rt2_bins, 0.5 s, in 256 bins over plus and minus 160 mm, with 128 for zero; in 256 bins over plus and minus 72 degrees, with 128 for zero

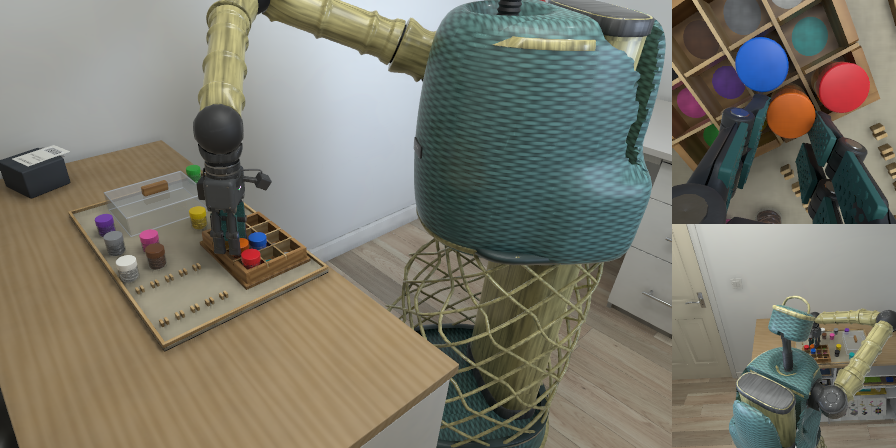R 607 148 70, 1 0 -100, 20 98 0, 35. Base. Camera 494 992 623, -10 -84 -53, -99 11 2

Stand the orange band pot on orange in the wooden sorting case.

0 128 128 126 128 128 128 152 128 128 128
